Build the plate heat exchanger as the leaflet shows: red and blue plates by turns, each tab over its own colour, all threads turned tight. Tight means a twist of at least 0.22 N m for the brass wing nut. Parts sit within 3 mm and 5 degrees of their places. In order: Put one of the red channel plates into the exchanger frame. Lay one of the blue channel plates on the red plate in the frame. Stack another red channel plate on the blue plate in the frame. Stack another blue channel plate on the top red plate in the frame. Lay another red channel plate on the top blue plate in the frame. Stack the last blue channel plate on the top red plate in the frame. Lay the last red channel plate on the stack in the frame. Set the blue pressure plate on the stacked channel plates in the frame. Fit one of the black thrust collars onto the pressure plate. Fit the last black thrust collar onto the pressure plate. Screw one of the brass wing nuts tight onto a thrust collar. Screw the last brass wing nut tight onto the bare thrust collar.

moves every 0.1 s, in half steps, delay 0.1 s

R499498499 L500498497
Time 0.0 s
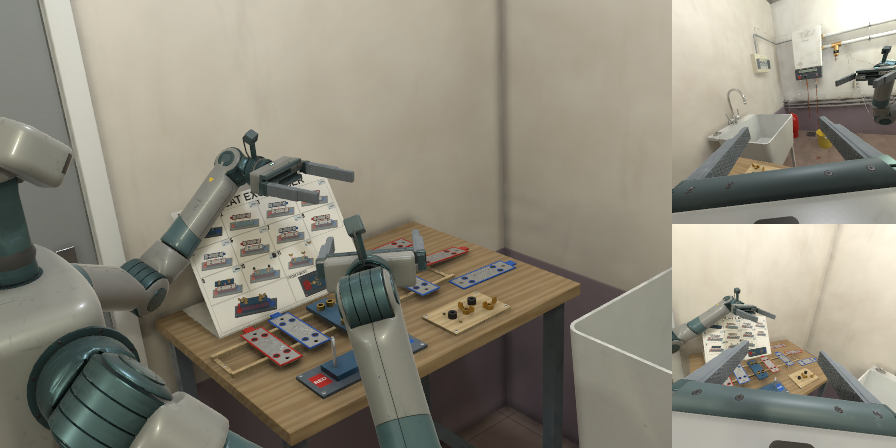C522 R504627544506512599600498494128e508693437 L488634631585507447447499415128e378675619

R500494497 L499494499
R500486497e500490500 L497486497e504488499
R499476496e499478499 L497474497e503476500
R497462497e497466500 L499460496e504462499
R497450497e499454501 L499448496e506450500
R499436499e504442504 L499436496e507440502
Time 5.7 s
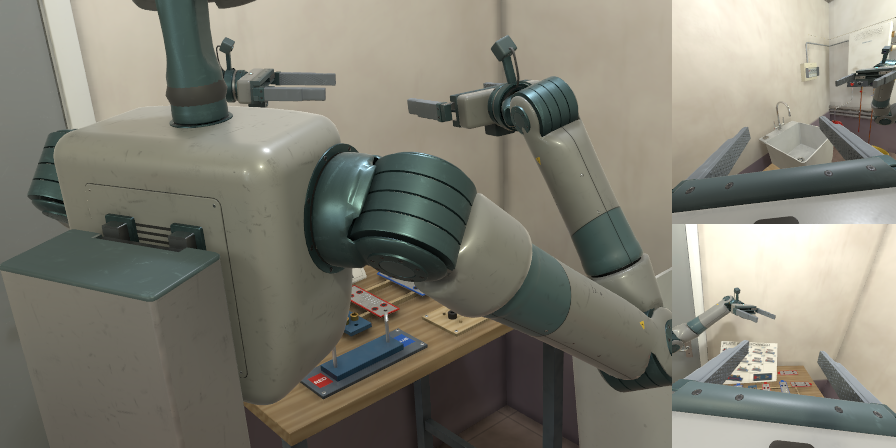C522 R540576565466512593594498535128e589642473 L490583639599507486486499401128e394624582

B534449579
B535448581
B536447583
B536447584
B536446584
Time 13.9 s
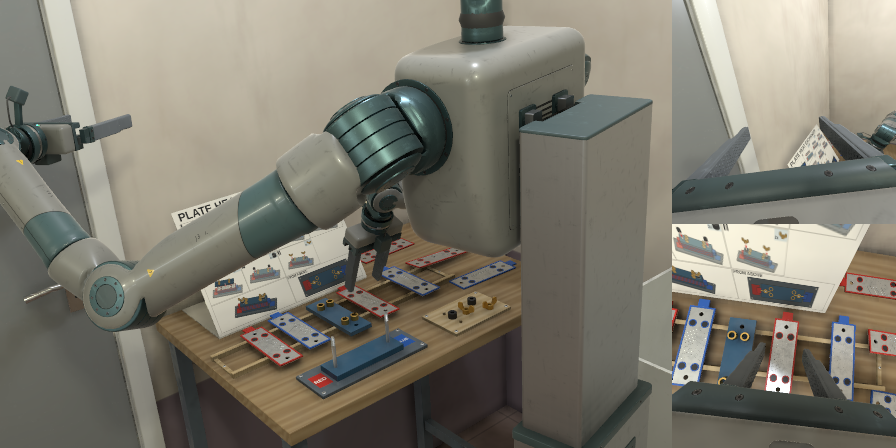C522 R497703657478593531581500558068e592652660 L379583611536507593593499464128e412624506

R503546500
R503544497
R501536499
R501526499
hold
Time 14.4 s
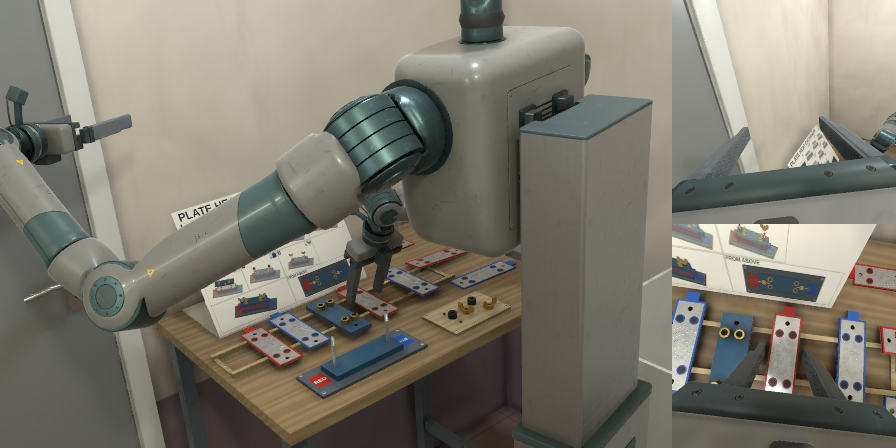C522 R497711657478593530581500558068e594654658 L380583611536507593593499464128e412624506

R503506500
hold
hold
hold
R503498500500500500474
hold
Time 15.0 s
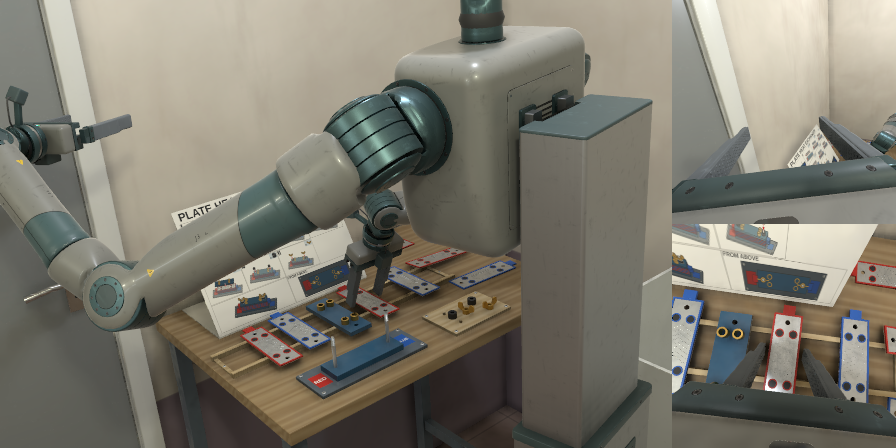C522 R497713657478593531581500558068e594655657 L379583611536507593593499464128e412624506

hold
R501498499
R502486496
R500462489
R500446480499492501500
R499446473500480500500
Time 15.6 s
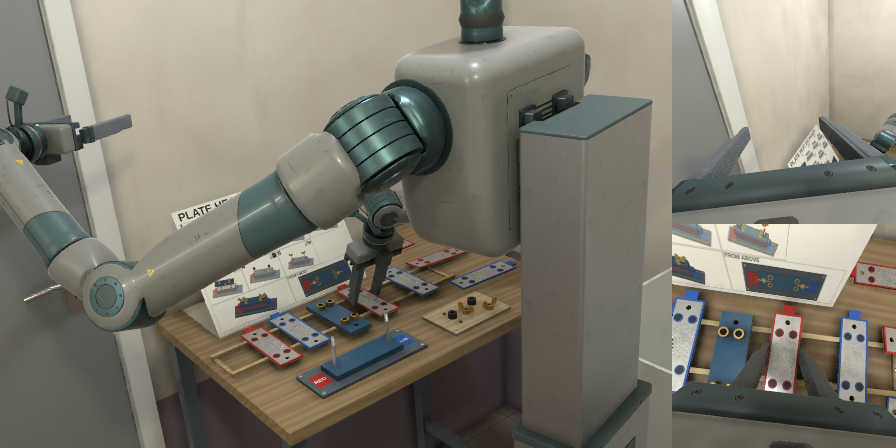C522 R497712656478593530581500558055e594654658 L379583611536507593593499464128e412624506

R498450466500466500500
R495454460500458500500
R496454452499452499500
R496452449500450500500
R496450446500450500500
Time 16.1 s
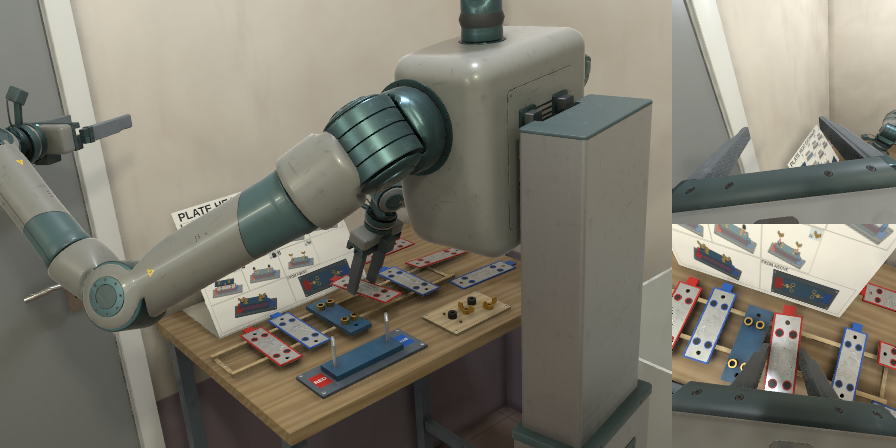C522 R496700649472593525567500575055e593650662 L379583611536507593593499464128e412624506

R496452440500450500500
R496456438497450500500
R495460436499450499500
R496466435500450500500
R496472432500450500500e478480518
